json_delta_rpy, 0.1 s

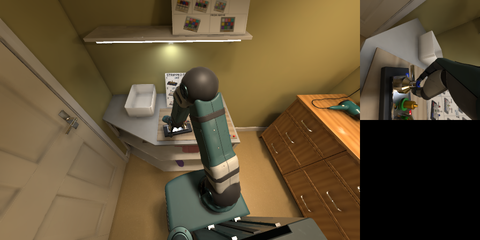R 545 114 109, 28 -29 -91, 75 66 2, 6, tips 15 32 124, 15 62 125, 7 44 71. Base. Head -12 52. Camera 13 157 821, 61 -13 -78, -21 -98 0

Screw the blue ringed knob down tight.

{"arm": {"position": {"x": 0.3, "y": -1.5, "z": 0.4}, "rotation": {"roll": 5.9, "pitch": 3.3, "yaw": -9.7}, "grip": 0.00}}
